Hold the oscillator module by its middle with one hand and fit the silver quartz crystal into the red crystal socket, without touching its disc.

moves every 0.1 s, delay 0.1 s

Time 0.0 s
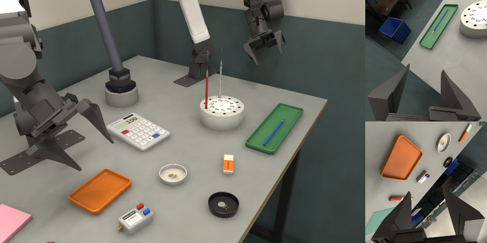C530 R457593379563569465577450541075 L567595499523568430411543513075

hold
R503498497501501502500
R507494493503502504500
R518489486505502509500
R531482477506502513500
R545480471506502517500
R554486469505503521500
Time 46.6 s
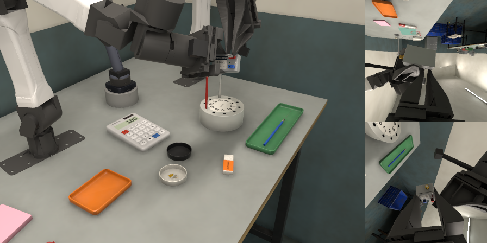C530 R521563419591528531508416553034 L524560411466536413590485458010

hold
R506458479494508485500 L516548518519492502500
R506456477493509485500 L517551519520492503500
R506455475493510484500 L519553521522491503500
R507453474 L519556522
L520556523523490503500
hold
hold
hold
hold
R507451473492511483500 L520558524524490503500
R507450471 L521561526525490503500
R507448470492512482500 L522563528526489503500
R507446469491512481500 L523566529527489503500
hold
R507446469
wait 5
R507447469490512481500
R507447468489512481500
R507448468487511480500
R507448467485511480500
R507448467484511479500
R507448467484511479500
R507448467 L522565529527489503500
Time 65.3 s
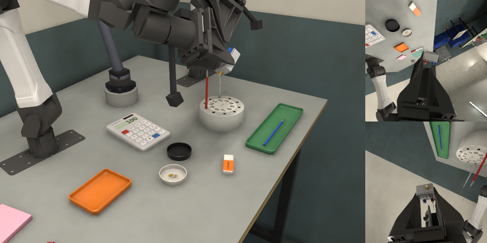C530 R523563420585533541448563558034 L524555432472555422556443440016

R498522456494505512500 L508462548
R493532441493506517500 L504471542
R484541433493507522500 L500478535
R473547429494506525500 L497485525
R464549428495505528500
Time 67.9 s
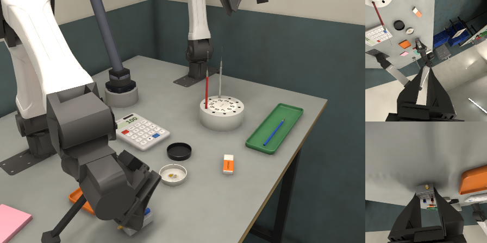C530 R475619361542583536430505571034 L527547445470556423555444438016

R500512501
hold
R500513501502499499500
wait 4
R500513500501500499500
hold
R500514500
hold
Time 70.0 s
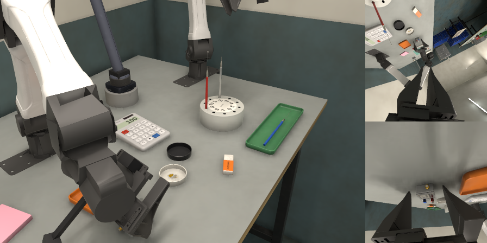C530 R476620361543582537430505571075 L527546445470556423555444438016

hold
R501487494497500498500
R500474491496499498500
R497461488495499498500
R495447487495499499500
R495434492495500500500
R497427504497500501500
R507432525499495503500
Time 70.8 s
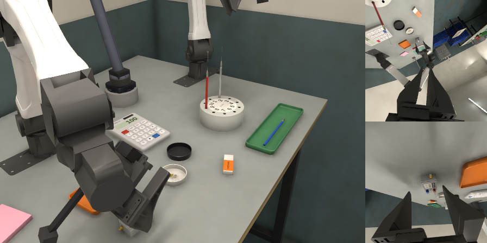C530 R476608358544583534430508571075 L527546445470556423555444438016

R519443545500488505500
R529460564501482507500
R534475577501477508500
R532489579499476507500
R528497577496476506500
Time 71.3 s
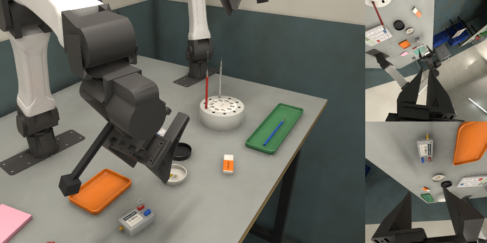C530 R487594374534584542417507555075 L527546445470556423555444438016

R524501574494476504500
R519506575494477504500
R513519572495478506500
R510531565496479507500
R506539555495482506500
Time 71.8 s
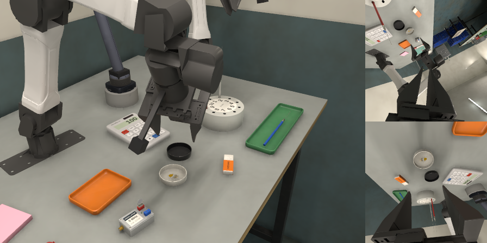C530 R497597404513587548403501524075 L527546445470556423555444438016

R504546545495486505500
R501550531496490504500
R500550518496494503500
R502542507
R503532502
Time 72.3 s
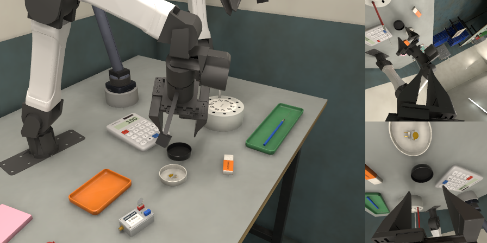C530 R496610421500588547400496507075 L527546445470556423555444438016

hold
R504514500498500499500
R504505500499500498500
R504499500500499498500
R503497501500499498500
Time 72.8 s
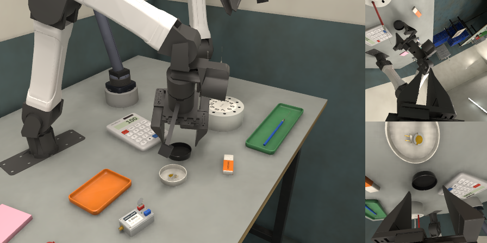C530 R498614421502589546400499507075 L527546445470556423555444438016

R502497501
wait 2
R502501499498500496500
R502505497495500494500
R502509496494500493500
R501510496493500492500
R505505496
R507500497495500493500
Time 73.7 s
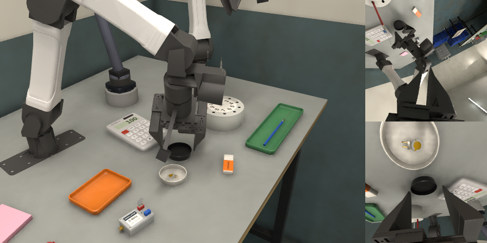C530 R496618420504590544400501506075 L527546445470556423555444438016

R508498498497500495500
R506498499499500497500
hold
R503498500
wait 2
R503498500499500499497
hold
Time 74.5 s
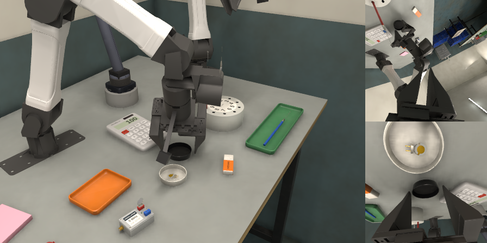C530 R497619419506590542400504506075 L527546445470556423555444438016

R503498500499500499497
hold
R503498500499500499497
hold
R503498500499500498497
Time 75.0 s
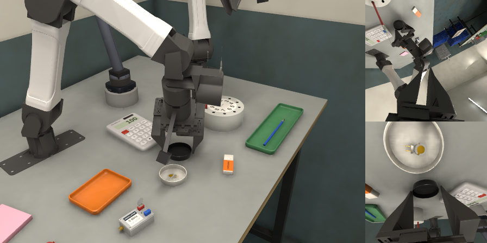C530 R497619419506590542400503506066 L527546445470556423555444438016

hold
R503498500499500499497
hold
R503498500499500499497
hold
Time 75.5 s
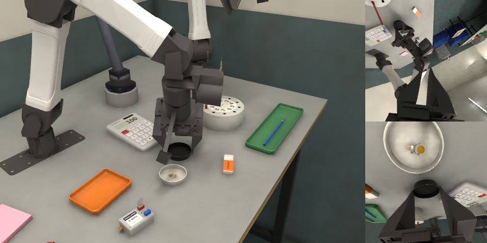C530 R497619419506590542400503506058 L527546445471556423555444438016

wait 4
R504489500499500497500
R505481500
R505473500499499496500
R505467499
R506461493498507496500
R505462486498516497500
R506472479498528498500
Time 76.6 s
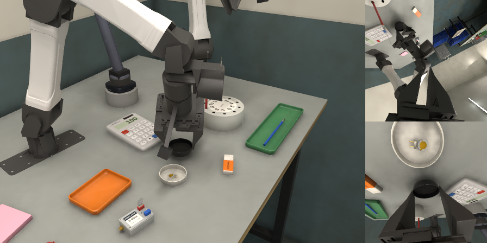C530 R498613419508590542400505507059 L527546445471556423555444438016

R508484473499539499500
R511491467499547499500
R516494464499553497500
R518495463499556496500
R518494462500558496500
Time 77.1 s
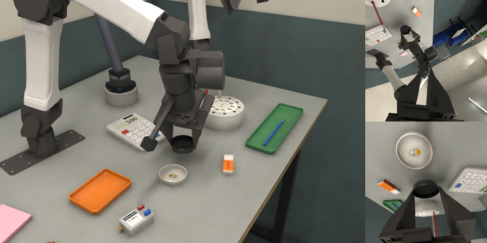C530 R500610411523591535412504547059 L527546445471556423555444438016

R524495461500559496500
R528498459500560497500
R528499459500561497500 L497490505
R527500459500561497500
R527500458500561497500
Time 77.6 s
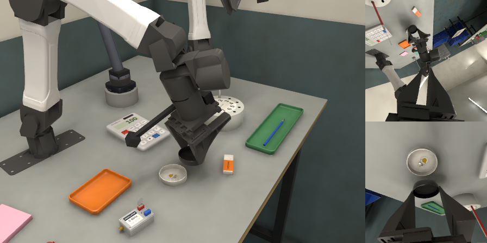C530 R506610399539591516456504589059 L527546445471556423555444438016

R524500457499562497500
R519501459499562499500
R513503460499561502500
R511504461500560502500
R510504462500559502500
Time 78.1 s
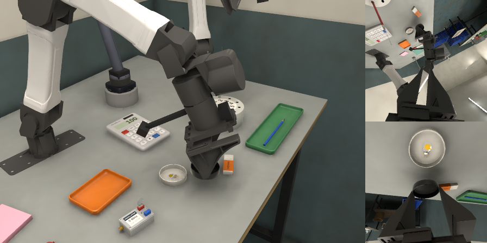C530 R512610388541590489518504598059 L527546445471556423555444438016

R508504463500558502500
R506505465499556502500
R505506467499553503500
R503508470499549503500
R500514474500543503500
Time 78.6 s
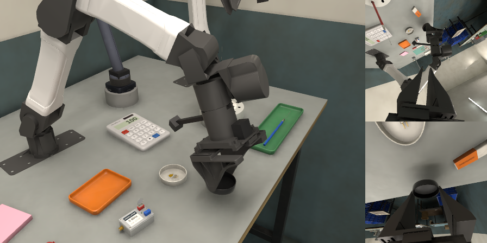C530 R518610377529590468570503572059 L527546445471556423555444438016

R497521479500536504500
R493531485500526504500
R492537490500517503500
R493536493
R494532494499507501500
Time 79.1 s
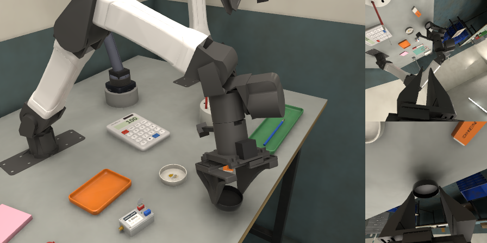C530 R519616372516591461589504546059 L527546445471556423555444438016

R496528494
R498523493
hold
hold
hold
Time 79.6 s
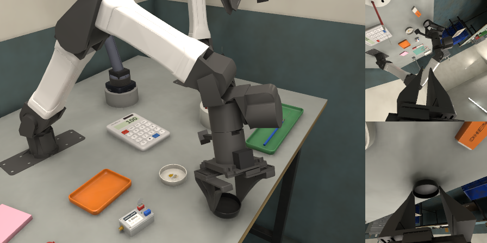C530 R519619371517590460590503544059 L527546445471556423555444438016

hold
hold
R498509498500502501500
R501499499500500499516
R501497500
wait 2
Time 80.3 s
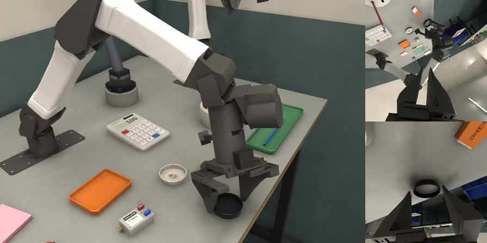C530 R519619371517590460590503544075 L527546445471556423555444438016

R501498500
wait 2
R503471501498501498500
R505444503497501496500
R503419506
R501401509
R493400514
R484414518
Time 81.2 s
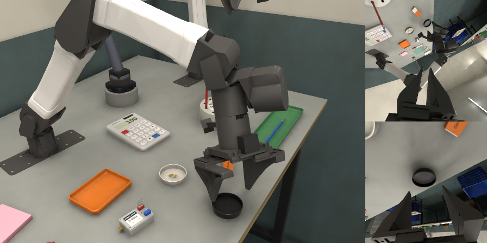C530 R522603371520589458590500544075 L527546445471556423555444438016

R479441517
hold
hold
hold
hold
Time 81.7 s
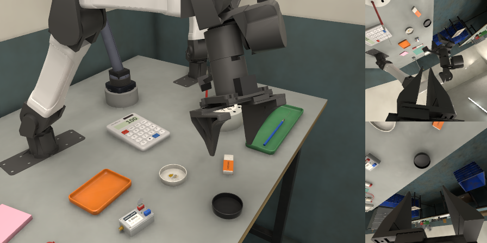C530 R519587375520589458590500545075 L527546445471556423555444438016

hold
R498488502
hold
hold
hold
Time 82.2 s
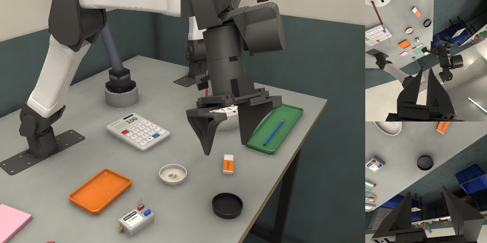C530 R518587376519589459590501544075 L527546445471556423555444438016

hold
hold
hold
hold
hold
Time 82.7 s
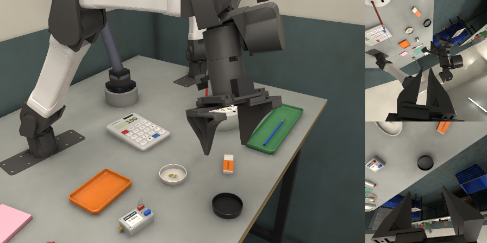C530 R518587376519589459590502544075 L527546445471556423555444438016

done
